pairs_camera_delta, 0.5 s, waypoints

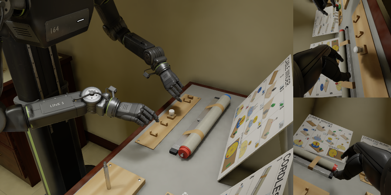R 13 78 885, 67 57 46, 68 -23 -70, 26, tips 12 13 104, 12 66 105, 5 37 62, -8 34 55, -18 33 50. L 130 -1 1088, 63 71 32, 0 -41 91, 23, tips 13 -15 104, 13 -63 105, 5 -37 63, -8 -34 56, -18 -33 50. Base. Camera 639, -4 -86 -51

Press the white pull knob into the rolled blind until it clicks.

R: position x=-13 y=-18 z=+3 rotation rx=-6.4 ry=+4.1 rz=-5.8 grip=+1 thumb thumb_x=+0 thumb_y=-1 thumb_z=+1 index index_x=+0 index_y=+0 index_z=+0 middle middle_x=+0 middle_y=+0 middle_z=+0 little little_x=+0 little_y=+0 little_z=+0 | L: position x=-46 y=+24 z=-22 rotation rx=+5.1 ry=+17.2 rz=-3.7 grip=-1 thumb thumb_x=+0 thumb_y=+0 thumb_z=+0 index index_x=+0 index_y=+0 index_z=+0 middle middle_x=+0 middle_y=+0 middle_z=+0 ring ring_x=+0 ring_y=+0 ring_z=+0 little little_x=+0 little_y=+0 little_z=+0 | base forward=+0 left=+0 turn_left=+0.0
